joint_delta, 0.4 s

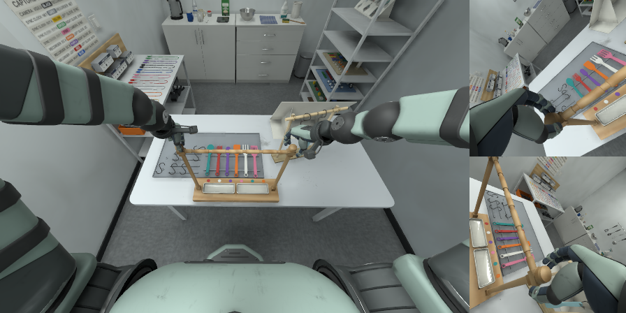R joints 163 24 5 129 4 -3 -36, 456 -199 384, 0 0 -100, 90 43 -1, 43, tips 13 11 104, 20 67 105, 5 67 105, -9 34 56. L joints 161 3 10 123 15 -12 12, 462 186 387, -17 -3 -98, -97 -18 17, 20, tips 14 -23 104, 19 -54 104, 5 -58 105, -9 -36 47. Torso joints 835. Base. Head 0 55. Camera 126 -1 808, 57 0 -82, 0 -100 0

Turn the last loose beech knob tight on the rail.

R500499501500500500500499t500500500i500501500m500500500r500500499 L499501499500499500498502t500502500i500499500m500499500r500500500 B500500500
